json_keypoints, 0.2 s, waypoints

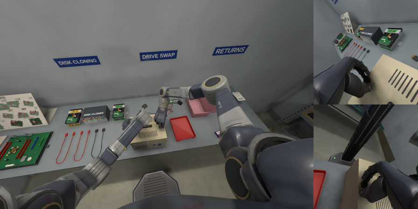R 450 -115 996, 0 -1 -100, -90 44 0, 25, tips 15 27 124, 24 67 126, 6 67 125, -10 41 64, -22 39 58. L 455 105 995, -1 0 -100, -39 -92 0, 20, tips 14 -29 124, 24 -65 125, 5 -64 125, -10 -41 56, -22 -42 51. Base. Head -10 52. Camera 111 -12 1677, 60 -11 -79, -17 -98 0
{"right": {"points": [450.0, -114.1, 1116.3, 470.4, -124.7, 996.4, 429.8, -104.9, 996.2], "thumb": [15.1, 26.8, 124.3], "index": [23.5, 67.0, 125.8], "middle": [6.4, 66.9, 125.1], "ring": [-9.9, 41.4, 63.5], "little": [-21.8, 39.1, 57.7]}, "left": {"points": [456.3, 105.1, 1115.2, 447.5, 86.5, 995.3, 463.2, 123.6, 995.1], "thumb": [14.1, -29.1, 124.0], "index": [23.5, -64.8, 125.1], "middle": [5.3, -63.9, 124.9], "ring": [-10.0, -41.3, 56.2], "little": [-21.8, -41.6, 50.7]}, "base": [0.0, 0.0, 0.000], "head": [-0.174, 0.908]}

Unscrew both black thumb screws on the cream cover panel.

{"right": {"points": [448.9, -115.9, 1116.7, 462.6, -134.0, 996.7, 435.5, -97.3, 996.7], "thumb": [15.3, 26.8, 124.4], "index": [23.5, 66.8, 125.7], "middle": [6.7, 66.9, 125.1], "ring": [-9.9, 41.4, 65.5], "little": [-21.6, 39.5, 59.2]}, "left": {"points": [454.0, 102.8, 1114.7, 437.0, 90.0, 994.8, 469.0, 116.4, 994.7], "thumb": [15.1, -28.1, 124.0], "index": [23.5, -65.8, 125.1], "middle": [5.3, -65.9, 124.9], "ring": [-10.0, -40.3, 58.2], "little": [-21.8, -40.6, 53.8]}, "base": [-0.1, 0.0, 0.000]}
